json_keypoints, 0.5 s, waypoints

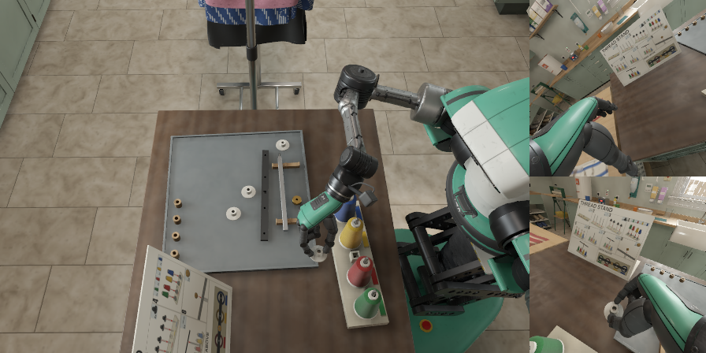R 550 84 156, -2 48 -88, 100 4 0, 11, tips 15 28 124, 15 64 125, 7 45 63, -10 43 56, -22 42 51. L 416 503 294, 0 0 -100, -100 0 0, 96, tips 15 12 123, 21 -106 124, 4 -106 125, -13 -107 122, -28 -104 102. Base. Camera 730 469 1109, -9 -53 -84, -98 18 -1
{"right": {"points": [551.7, 26.3, 260.5, 534.1, 83.7, 155.5, 565.3, 84.9, 155.6], "thumb": [15.4, 28.2, 124.0], "index": [15.2, 63.7, 124.9], "middle": [6.9, 45.0, 62.6], "ring": [-10.4, 43.1, 55.6], "little": [-22.0, 41.6, 50.9]}, "left": {"points": [416.2, 502.1, 414.1, 358.2, 502.6, 294.1, 474.2, 502.6, 294.1], "thumb": [15.0, 12.0, 123.1], "index": [21.1, -105.7, 124.2], "middle": [4.0, -106.2, 125.3], "ring": [-12.5, -106.9, 121.5], "little": [-28.1, -104.4, 102.2]}, "base": [0.0, 0.0, 0.000]}

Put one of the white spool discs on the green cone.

{"right": {"points": [483.8, 114.5, 287.7, 458.7, 168.1, 182.8, 478.0, 173.3, 182.8], "thumb": [16.0, 35.3, 122.2], "index": [16.1, 56.2, 123.4], "middle": [6.9, 44.3, 63.4], "ring": [-10.6, 43.5, 55.4], "little": [-21.6, 41.6, 50.8]}, "left": {"points": [415.7, 502.3, 414.4, 357.9, 502.8, 294.4, 473.9, 502.7, 294.5]}}
